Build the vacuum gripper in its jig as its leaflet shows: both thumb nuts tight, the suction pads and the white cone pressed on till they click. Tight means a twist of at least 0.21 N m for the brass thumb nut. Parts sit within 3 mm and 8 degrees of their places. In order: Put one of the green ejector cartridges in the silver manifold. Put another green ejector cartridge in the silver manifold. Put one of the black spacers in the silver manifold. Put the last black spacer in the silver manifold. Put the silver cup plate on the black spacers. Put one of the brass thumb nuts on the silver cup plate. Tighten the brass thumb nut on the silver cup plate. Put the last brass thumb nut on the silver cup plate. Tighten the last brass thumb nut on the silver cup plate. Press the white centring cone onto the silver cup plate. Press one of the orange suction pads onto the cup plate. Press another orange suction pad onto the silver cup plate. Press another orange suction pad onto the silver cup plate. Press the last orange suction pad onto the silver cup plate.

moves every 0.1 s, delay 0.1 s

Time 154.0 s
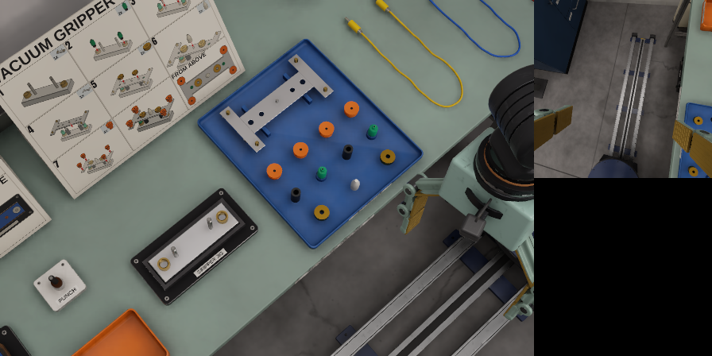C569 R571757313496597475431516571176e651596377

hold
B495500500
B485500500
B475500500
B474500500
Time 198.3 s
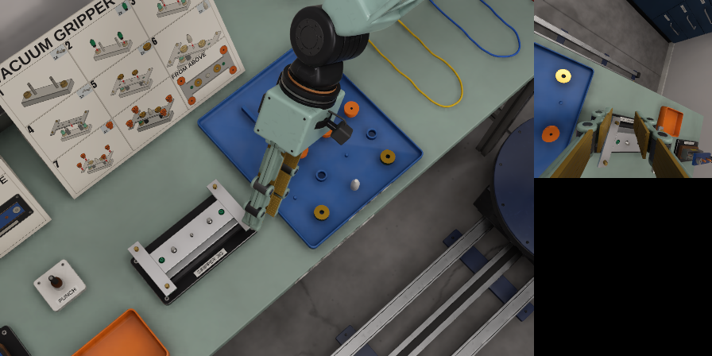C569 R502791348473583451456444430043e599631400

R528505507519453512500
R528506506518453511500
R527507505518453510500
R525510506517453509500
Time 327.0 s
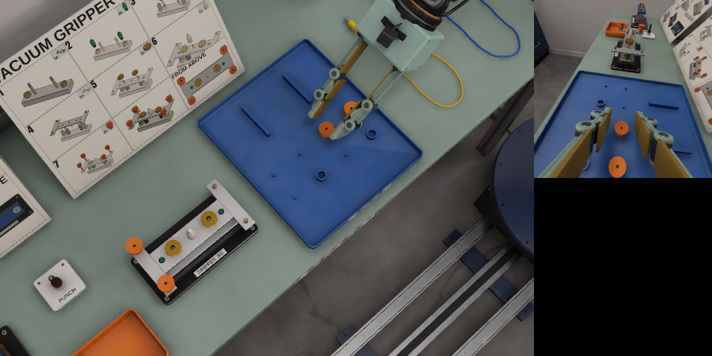C569 R531805396446570453435500576046e600630433

hold
R499508500
R499514500
R499518500
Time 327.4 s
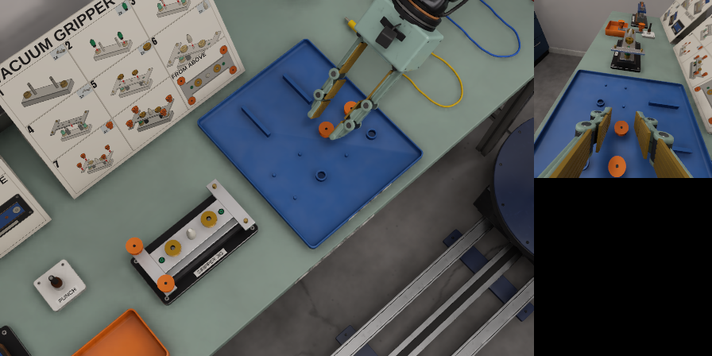C569 R532806396446570453435500576046e600631432

R501517500
R500510500
R500504500
hold
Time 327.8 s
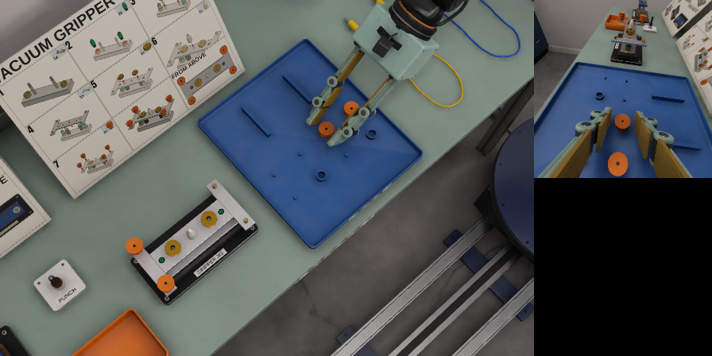C569 R531813396446570453435500576046e595637433

R500500500
R500500499500500500460
R500500500500500500460
R500500500500500500460
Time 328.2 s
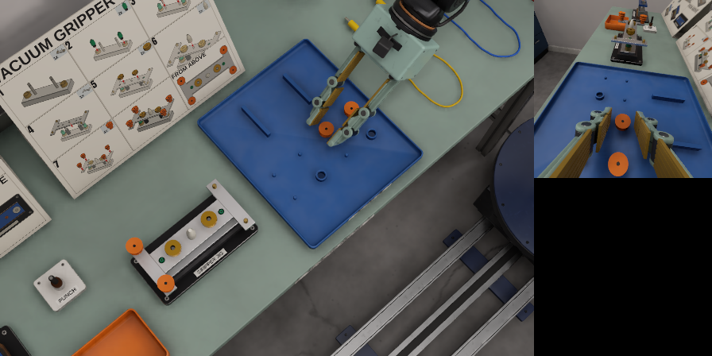C569 R531813396446570453435500576046e595637433

R500499500500500500462
R500500500
hold
hold
hold
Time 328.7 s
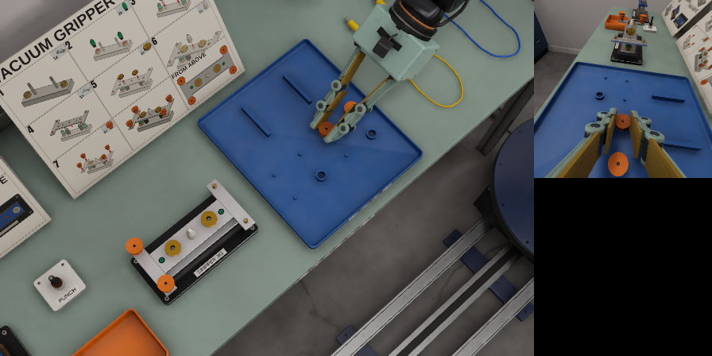C569 R531813396446570453435500576026e595637433

R500488500
R500475500
R501461500
R498453499
